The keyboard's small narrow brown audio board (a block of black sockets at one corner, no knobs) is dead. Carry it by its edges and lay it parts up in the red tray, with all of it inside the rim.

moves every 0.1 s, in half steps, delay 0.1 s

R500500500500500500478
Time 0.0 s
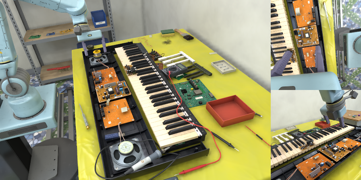C537 R432601460512589456405497468072e353527460

R504502504
R509508513498500498500
R522518530496502496500
R534526547495502492500
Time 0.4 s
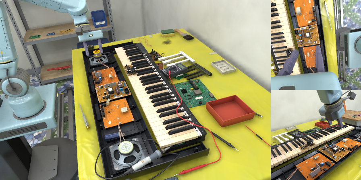C537 R434603462513588455405498468050e355527461

R547534560493502489500
R553538569489502487500
R556542573487504483500
R556544573488504481500
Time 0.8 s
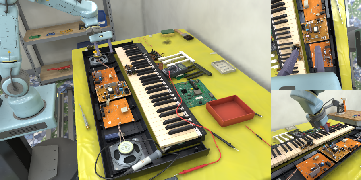C537 R444610475520584449405504470050e367531468

R555548567490502481500
R555554563490502481500
R550562550489502483500
R545568536491502485500
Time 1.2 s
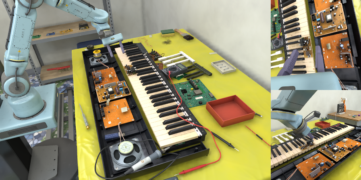C537 R457621489529575441405515472050e382539480

R536564521493502489500
R525556508497500494500
R516540501498500496500
R508524499
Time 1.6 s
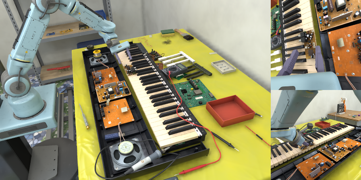C537 R464634493534570438406520472050e392548490

R504514500
hold
R500502498
hold
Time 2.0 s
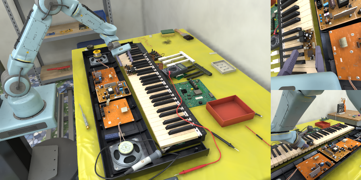C537 R465637493534570437406521472050e394550491

R500500500
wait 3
R500504498
R502510496
R504518494502500500500
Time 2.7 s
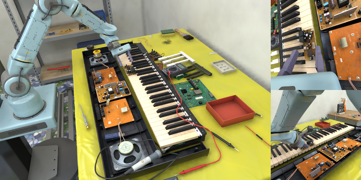C537 R465637493534570437406521472050e394550491

R504522494
R504522496
R504518500
R504514500
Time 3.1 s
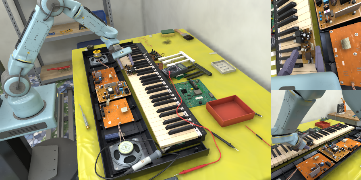C537 R466641492534571438406521472050e397552491

R502510500
R502506500500500502500
R500500502498500504500
R496496500495500512500
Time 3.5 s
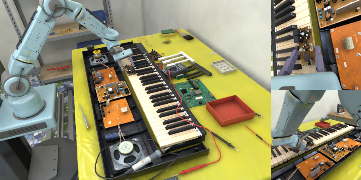C537 R466644492534571438406520473050e398553492

R494492498495498518500
R496490498494496524500
R496488498492496523500
R498494498495498516500
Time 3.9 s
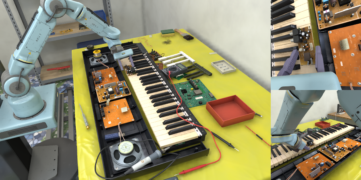C537 R465642492526572436405508471050e399554492

hold
hold
hold
R500500500500500500493
hold
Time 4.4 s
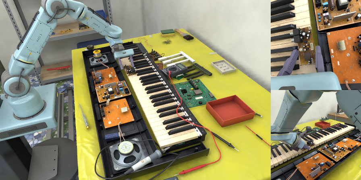C537 R465641491521572434405500470050e400554492

hold
R500498500500500500496
R500496500
R500490500
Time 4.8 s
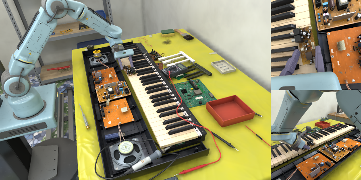C537 R465641491521572434405500470046e400554492

R500480498
R502468494
R503460492
R503458490
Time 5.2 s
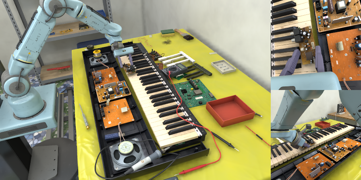C537 R465637491521572434405500470046e398552490

R503466490
R502478494498500500500
R502488498
hold
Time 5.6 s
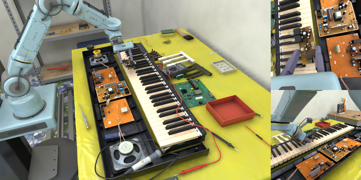C537 R466630489521572434405500470046e396550488

hold
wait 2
B500496500
B500488500
B500478500
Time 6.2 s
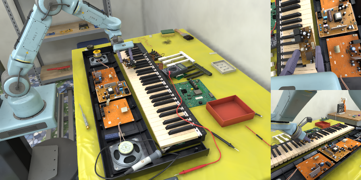C537 R466629489521572434405500470046e395549488

B500469500
B500462500
B500455500
B500449499
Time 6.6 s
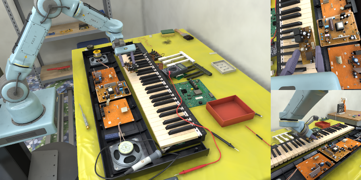C537 R469629477521572434405500470046e399549476

B500444499
B500440500
B500436500
B500433500
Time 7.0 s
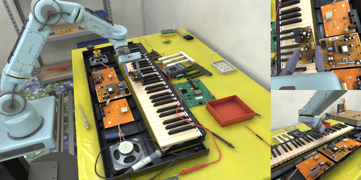C537 R476629453521572434405500470046e405549453

B500432500
B500434500
B501435499
B501436499
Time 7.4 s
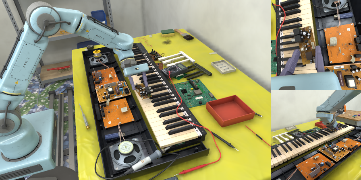C537 R484629425521572434405500470046e413549425

B500441500
R498498500 B500446500
B500452500
B500458500
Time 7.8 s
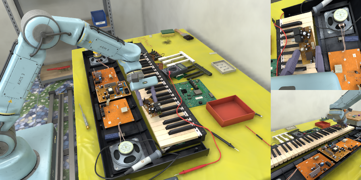C537 R491629400521572434405500470046e420549399

B500466500
B500474500
B500483500
B500491500
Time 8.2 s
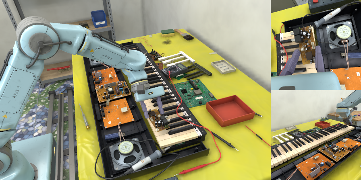C537 R495629384521572434405500470046e425549384

hold
hold
hold
hold
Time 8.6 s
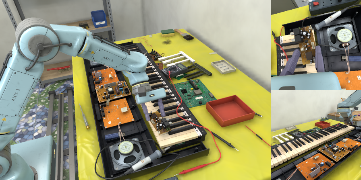C537 R496629382521572434405500470046e425549382

R502500500
R512498503500496500500
R528496506500490500500
R555494513500478500500
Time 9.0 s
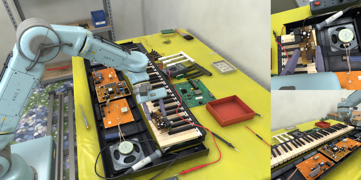C537 R497629383522572434405500468046e426550382

R579492519500466498500
R592494524500456498500
R598496526500448498500
R596500524500446498500
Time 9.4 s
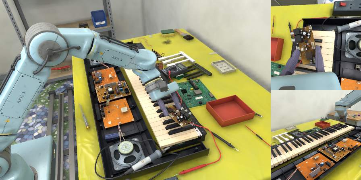C537 R515628387539572443417500444046e430553382

R590502523502446498500
R588504525502446498500
R588506525502444500500
R586508527502444500500
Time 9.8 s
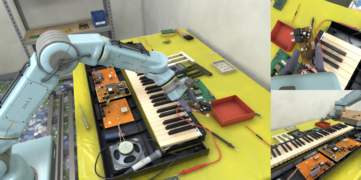C537 R534628392559572463446501416046e437558377

R584508525502446498500
R586512527502446498500
R588516527502446498500
R588522527502448498500
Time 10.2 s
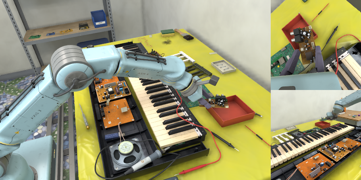C537 R553630397569572490483502401046e447566369

R584524525502454498500
R575528518500464498500
R559528515500474498500
R537520509500484498500
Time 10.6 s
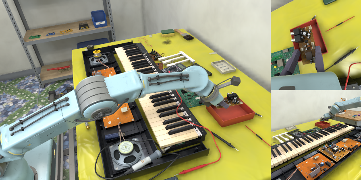C537 R570636402569572511514502401046e461585362

R520514504
R510506503
hold
hold
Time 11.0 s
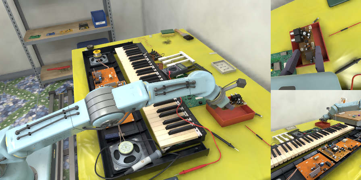C537 R574639403568572514519502402046e465595363

hold
hold
R500510502
R500522506502498500500
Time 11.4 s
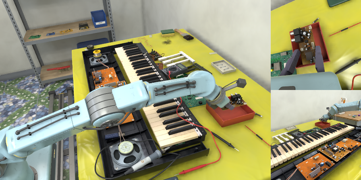C537 R574639403568571514518502402046e465595363

R502538506
R502546504
R500544504
R498536502
